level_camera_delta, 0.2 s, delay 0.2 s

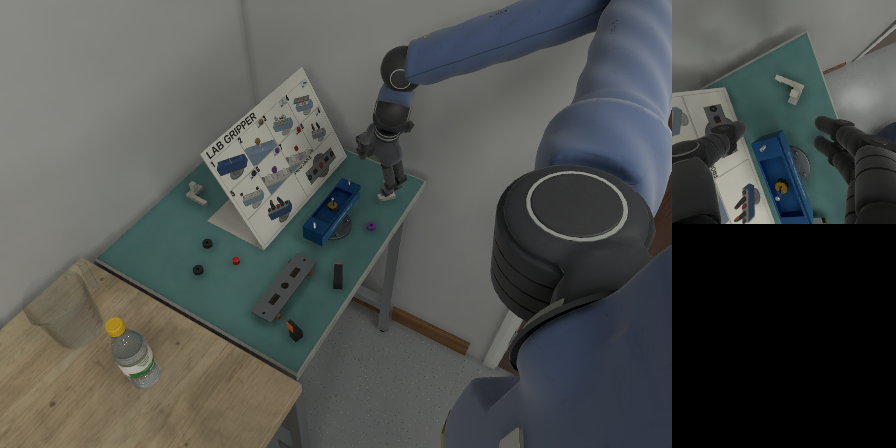R 109 931 969, -5 96 28, 55 26 -79, 90, tips 0 -62 177, 15 50 178, -15 52 178. Base. Camera 1071, 0 76 65, 100 0 0

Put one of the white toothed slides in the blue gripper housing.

R529524515501464491469t500515500i500481500m500481500 B500500500
